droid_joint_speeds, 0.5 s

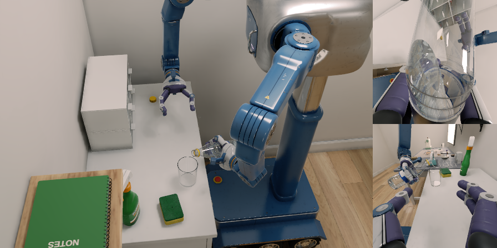R joints 102 -12 98 98 -79 -87, 443 66 147, -5 97 -22, 100 6 0, 90, tips 0 -54 146, 12 53 146, -12 53 147. L joints 93 54 114 74 -62 -44, 337 205 84, 44 -84 -31, -17 -42 89, 0, tips 0 6 142, 12 2 142, -12 1 142. Torso joints 845. Camera 517 1109 1124, -7 -70 -71, -99 10 0

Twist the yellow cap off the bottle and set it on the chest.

[0.00, 0.00, 0.00, 0.00, 0.00, 0.00, 0.28, 0.000, 0.000, 0.000, 0.000, 0.000, 0.000, 0.000, 0.000, 0.000, 0.10, 0.09, 0.01, -0.24, 0.12, 0.56, 1.00, 0.000, 0.000, 0.000, 0.000, 0.000, 0.000, 0.000, 0.000, 0.000, 0.000]
